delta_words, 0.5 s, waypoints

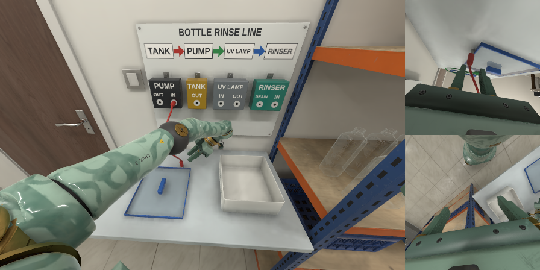R 257 116 47, 0 100 0, -88 0 48, 110. L -59 466 495, -72 68 -9, 13 1 -99, 30. Base. Head 29 34. Camera 1389, 0 57 82, 100 0 0

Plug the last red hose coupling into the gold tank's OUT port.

R right 0 L left 4 down 6 tipnear 2 cw 1 tipleft 1 B500500500 E499500
